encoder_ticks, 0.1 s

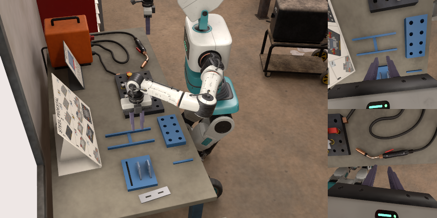R joints 119 78 -93 121 -71 108 46, 336 -350 178, 0 0 -100, -1 -100 0, 40. L joints 114 76 -102 99 97 -100 -57, 416 442 127, 0 0 -100, -98 -18 0, 30. Torso joints 312. Base. Camera 401 1652 1308, -6 -75 -66, -100 7 2
3402,2933,986,3419,1239,3279,2573,40,3341,2917,889,3173,3156,910,1400,30,312,0,0,2048

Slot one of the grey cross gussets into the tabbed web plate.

3402,2932,986,3420,1238,3279,2573,40,3331,2942,901,3097,3126,895,1299,30,312,0,0,2048
